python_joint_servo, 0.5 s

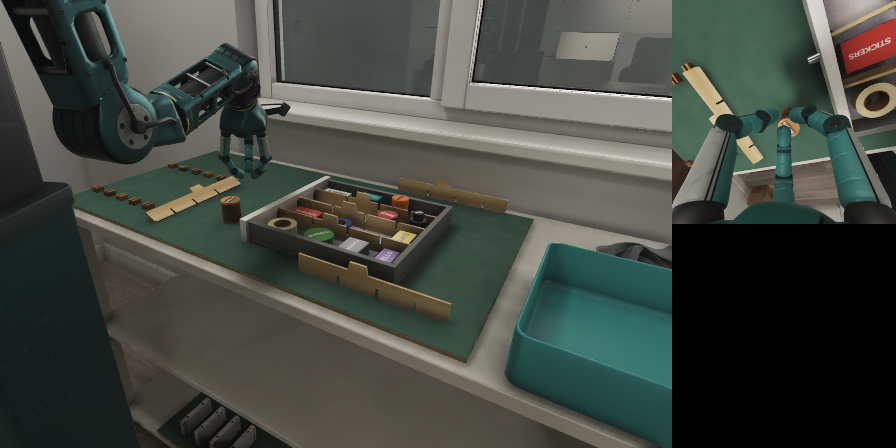R joints 16 4 102 25 -62 151, 493 -63 117, 17 6 -98, -97 -18 -18, 16, tips 0 -16 152, 14 8 153, -14 8 152. Torso joints 756. Base. Camera -342 -352 407, 89 10 -43, 12 -99 1
arm.servo_j([0.287, 0.068, 1.787, 0.429, -1.085, 2.632])
arm.gripper.move(0.016)
arm.move_thumb(0.000, -0.016, 0.152)
arm.move_index(0.014, 0.008, 0.153)
arm.move_middle(-0.014, 0.008, 0.152)
torso.move(0.756)
base.move(0.000, 0.000, 0.000)

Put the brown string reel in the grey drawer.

arm.servo_j([0.208, -0.015, 1.873, 0.451, -1.067, 2.577])
arm.move_thumb(0.000, -0.017, 0.153)
arm.move_middle(-0.014, 0.008, 0.153)
